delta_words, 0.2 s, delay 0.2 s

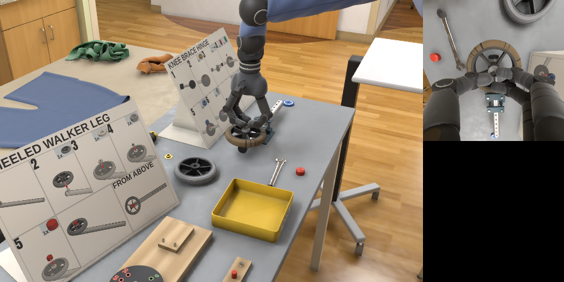R 113 663 1206, 1 100 -1, -85 1 53, 2, tips 0 -14 159, 15 13 161, -15 6 158. Base. Camera 1585, 0 51 86, 100 -1 0

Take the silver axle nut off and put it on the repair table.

R left 5 away 2 ccw 39 tipleft 1 close 2t500508495i500490496m500498499
